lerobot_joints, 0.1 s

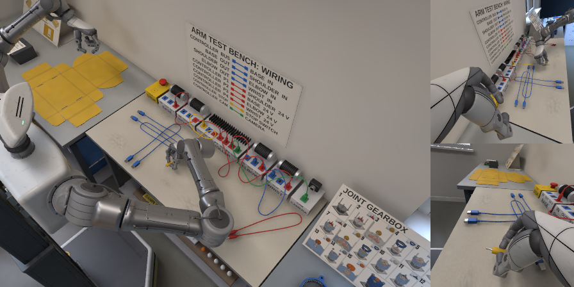R joints 48 58 -57 118 103 -56 -6, 475 -112 841, -45 15 -88, 33 95 0, 0, tips 18 39 122, 20 61 123, 7 47 75, -11 44 67. L joints 36 86 -7 101 125 -87 -10, 523 423 1121, -25 -23 -94, -67 74 0, 10, tips 17 -32 122, 18 -70 124, 7 -47 80, -11 -43 71. Torso joints 680. Base. Camera 8 -815 2058, 45 42 -79, 68 -73 0
{"right_j1.pos": 47.8, "right_j2.pos": 58.0, "right_j3.pos": -56.7, "right_j4.pos": 117.9, "right_j5.pos": 102.5, "right_j6.pos": -56.3, "right_j7.pos": -6.0, "right_grip.pos": 0, "right_thumb_x.pos": 17.9, "right_thumb_y.pos": 39.3, "right_thumb_z.pos": 121.6, "right_index_x.pos": 19.8, "right_index_y.pos": 60.9, "right_index_z.pos": 122.6, "right_middle_x.pos": 7.0, "right_middle_y.pos": 46.7, "right_middle_z.pos": 75.0, "right_ring_x.pos": -10.7, "right_ring_y.pos": 43.5, "right_ring_z.pos": 66.8, "left_j1.pos": 36.3, "left_j2.pos": 86.1, "left_j3.pos": -7.1, "left_j4.pos": 100.8, "left_j5.pos": 124.8, "left_j6.pos": -86.5, "left_j7.pos": -10.2, "left_grip.pos": 10, "left_thumb_x.pos": 16.7, "left_thumb_y.pos": -32.3, "left_thumb_z.pos": 122.2, "left_index_x.pos": 18.0, "left_index_y.pos": -69.7, "left_index_z.pos": 124.0, "left_middle_x.pos": 7.0, "left_middle_y.pos": -47.0, "left_middle_z.pos": 80.1, "left_ring_x.pos": -11.1, "left_ring_y.pos": -43.2, "left_ring_z.pos": 71.4, "t1.pos": 680.1, "forward.pos": 0.0, "left.pos": 0.0, "turn_left.pos": 0.0}

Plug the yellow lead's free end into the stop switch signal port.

{"right_j1.pos": 52.5, "right_j2.pos": 57.7, "right_j3.pos": -56.1, "right_j4.pos": 121.3, "right_j5.pos": 99.3, "right_j6.pos": -57.8, "right_j7.pos": -1.4, "right_grip.pos": 0, "right_thumb_x.pos": 18.9, "right_thumb_y.pos": 53.3, "right_thumb_z.pos": 115.6, "right_index_x.pos": 22.4, "right_index_y.pos": 47.8, "right_index_z.pos": 115.4, "right_middle_x.pos": 7.0, "right_middle_y.pos": 46.7, "right_middle_z.pos": 72.0, "right_ring_x.pos": -10.7, "right_ring_y.pos": 43.5, "right_ring_z.pos": 63.9, "left_j1.pos": 36.3, "left_j2.pos": 86.0, "left_j3.pos": -7.1, "left_j4.pos": 100.7, "left_j5.pos": 124.8, "left_j6.pos": -86.5, "left_j7.pos": -10.3, "left_grip.pos": 10, "left_thumb_x.pos": 16.7, "left_thumb_y.pos": -32.2, "left_thumb_z.pos": 122.8, "left_index_x.pos": 17.5, "left_index_y.pos": -70.1, "left_index_z.pos": 124.0, "left_middle_x.pos": 6.2, "left_middle_y.pos": -47.1, "left_middle_z.pos": 80.7, "left_ring_x.pos": -11.1, "left_ring_y.pos": -43.2, "left_ring_z.pos": 71.5, "t1.pos": 680.1, "forward.pos": 0.0, "left.pos": 0.1, "turn_left.pos": 0.0}
